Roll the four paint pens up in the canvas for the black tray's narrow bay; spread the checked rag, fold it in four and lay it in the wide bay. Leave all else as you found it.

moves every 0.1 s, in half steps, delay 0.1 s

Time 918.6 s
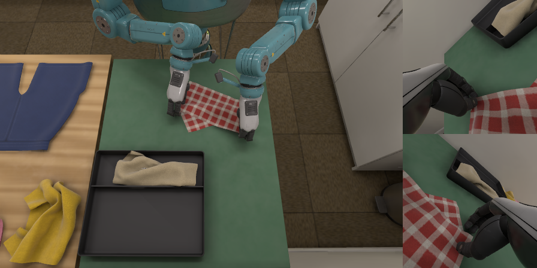C567 R483670345498600494465494406030t515525624i521571625m504571626e429638407 L532669323500600498488502599000t515453621i521442626m504445624e574631407

Rt500500501i500498500m500498500
Ri500499500
Rt500501500i500499500m500498500
Rt500502500i500498500
Rt501511497i500493498m500495498
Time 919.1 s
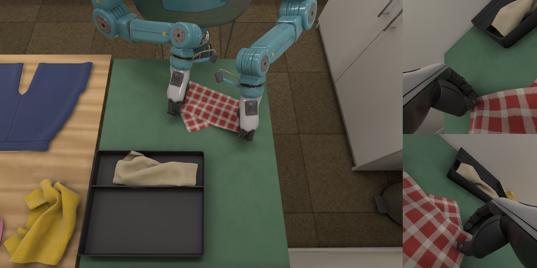C567 R483669345498600494465494406025t515527624i521567625m504567625e429638407 L532669323500600498488502599000t515453621i521442626m504445624e574631407

Rt500502500i500499500m500499500
Rt501510497i500495498m500497499
Rt501514496i500491498m500495499
Rt502520493i500487496m500493498
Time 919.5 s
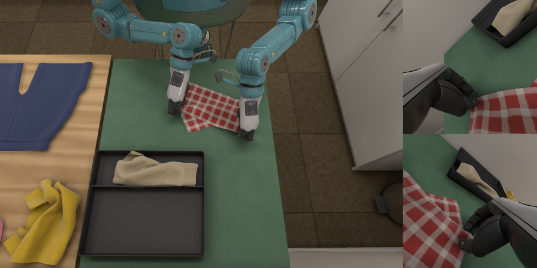C567 R483670345498600494465494406015t516534623i521563624m504564624e429638407 L532669323500600498488502599000t515453621i521442626m504445624e574631407

Rt502517494i499489497m500494498
Rt501513495i499491497m500494498
Rt501512495i499490497
Rt501513494i500489496m500495498
Rt501514494i500488496m500494498
hold
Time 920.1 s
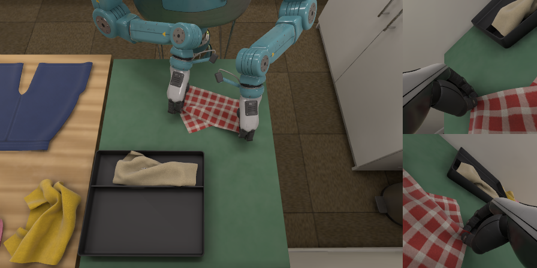C567 R483670345498600494465494406000t517544621i520557623m504559623e429638407 L532669323500600498488502599000t515453621i521442626m504445624e574631407

R500500500
R500498500t501515494i499488495m501495499
Ri499487495
hold
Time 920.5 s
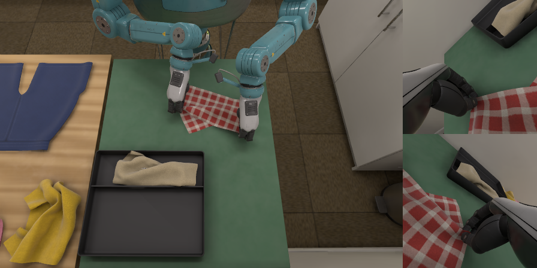C567 R483670345498600494465494406000t517544621i521557624m504556623e429638407 L532669323500600498488502599000t515453621i521442626m504445624e574631407

Rt501515493m500495498
Rt501516493i499486495
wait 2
Rt501517492i499485494m500495498
Lt502486493i499516493m500505498
R499496497500498500500 L501496503t503484493i499517493
R497488496500496500500m501495498 L501488507t503483492i499517492
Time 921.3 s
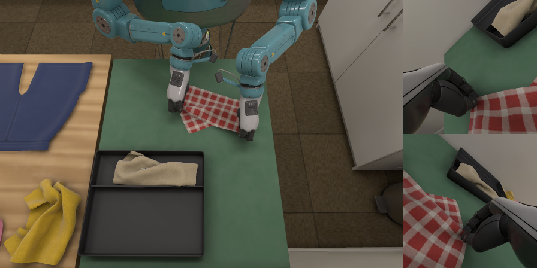C567 R483669345498600494465494406000t516544622i520557624m504554623e429638407 L532669324500600498488502599000t515453621i521443626m504446624e574631407

R497474494502490501500 L502474514
R496462491502486501500m501495498e485492477 L501464519i499518493m501506498
R494452490500482500500t502518492 L501456525
R492446489503480499500 L502450530
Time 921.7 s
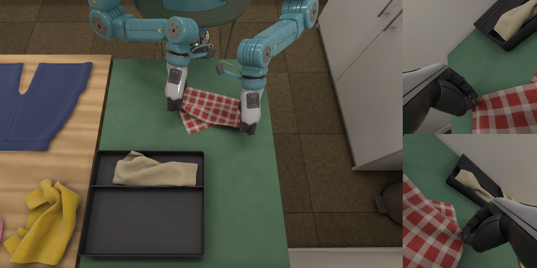C567 R482663344498600495473494404000t516544622i520557624m504554624e427638404 L532663327500600498488503599000t515453622i521443626m504446624e575631407

R490446493503480499500 L502448535t503482491i498518492m500506497
R489446494502480501500i500484494 L499448536
R489448499502480501500 L496448538
R490450502503482499500 L496450543
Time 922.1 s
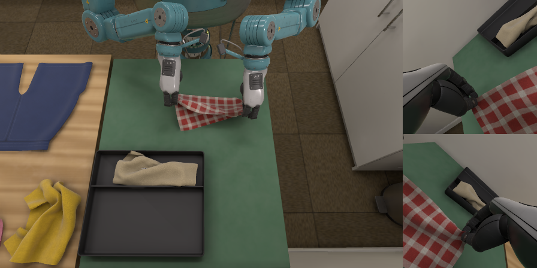C567 R480651342499600496488496401000t516544622i520557625m504554624e424636399 L532651334500600497489503599000t514453622i521443626m504446624e577631409

R490452506503482499500m500494497 L495452545e504498497
R491452509502482501500 L492452545
R490454511502482501500e488488476 L492452545
R492456511503484499500t502519491 L489456546
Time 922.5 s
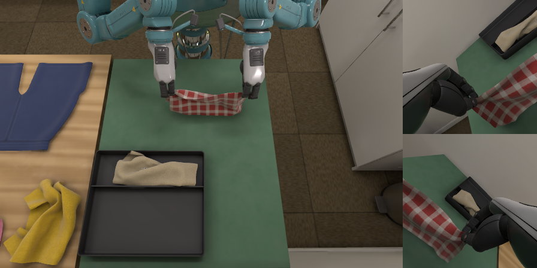C567 R478641344500600497502497400000t516544622i520556625m504553624e421634395 L531641344500600497489503599000t514453622i521443626m504446624e577631409

R494464508501486498500 L491464538
R496474507500490500500 L493474526
R496486503 L497488514
hold
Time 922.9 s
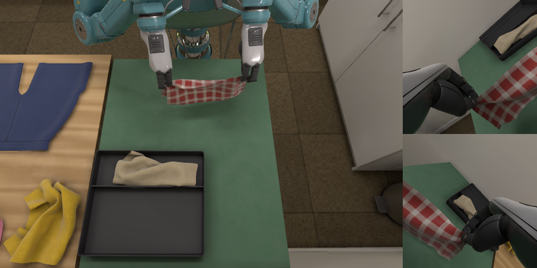C567 R476633346500600497511497401000t516544622i520556625m504553624e420632391 L529634352500600497488503599000t514453622i521443626m504446624e575631407

L500500500
hold
hold
hold
